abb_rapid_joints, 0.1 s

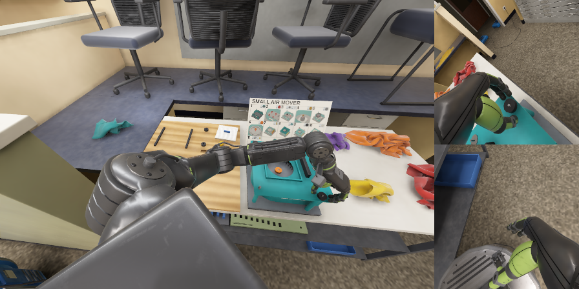R joints -31 14 0 63 85 -17 0, 141 -260 500, 16 70 -69, 54 -65 -53, 96, tips 15 -12 123, 21 106 124, 4 106 125, -13 107 122, -28 104 102. L joints 48 17 -46 89 57 -76 -18, 509 -2 921, 2 -1 -100, -41 91 -1, 39, tips 15 -19 125, 23 -73 125, 6 -73 125, -10 -41 63, -22 -40 56. Torso joints 455. Base. Head 50 47. Camera 72 61 1425, 44 53 -73, 77 -64 0
T_ROB_R: MoveAbsJ [-30.8,13.8,0.4,62.8,85.1,-17.1,0.0], vmax, fine, tool0;
T_ROB_R: g_MoveTo 96.0;
T_ROB_R: Set_thumb [15.0,-12.1,123.0];
T_ROB_R: Set_index [21.1,105.7,124.2];
T_ROB_R: Set_middle [4.0,106.4,125.3];
T_ROB_R: Set_ring [-12.5,106.8,121.6];
T_ROB_R: Set_little [-28.1,104.4,102.2];
T_ROB_L: MoveAbsJ [48.1,16.6,-45.8,89.2,57.1,-75.7,-18.0], vmax, fine, tool0;
T_ROB_L: g_MoveTo 38.7;
T_ROB_L: Set_thumb [14.9,-19.4,124.8];
T_ROB_L: Set_index [23.4,-72.9,125.4];
T_ROB_L: Set_middle [6.3,-73.2,125.5];
T_ROB_L: Set_ring [-9.6,-40.8,63.0];
T_ROB_L: Set_little [-21.9,-39.6,55.8];
Set_torso [455.4];
Set_base [0.0,0.0,0.0];
Set_head [50.3,46.6];

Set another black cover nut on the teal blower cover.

T_ROB_R: Set_thumb [14.9,-12.0,123.1];
T_ROB_R: Set_index [21.1,105.6,124.3];
T_ROB_R: Set_middle [3.9,106.3,125.3];
T_ROB_R: Set_ring [-12.6,106.7,121.6];
T_ROB_R: Set_little [-28.2,104.3,102.2];
T_ROB_L: MoveAbsJ [50.5,17.9,-44.1,92.0,58.6,-79.4,-15.3], vmax, fine, tool0;
T_ROB_L: g_MoveTo 44.7;
T_ROB_L: Set_thumb [14.4,-16.7,124.4];
T_ROB_L: Set_index [23.4,-76.3,125.3];
T_ROB_L: Set_middle [6.3,-76.7,125.7];
T_ROB_L: Set_ring [-9.6,-40.8,64.5];
T_ROB_L: Set_little [-21.4,-39.5,57.8];
Set_base [0.0,-0.1,0.0];
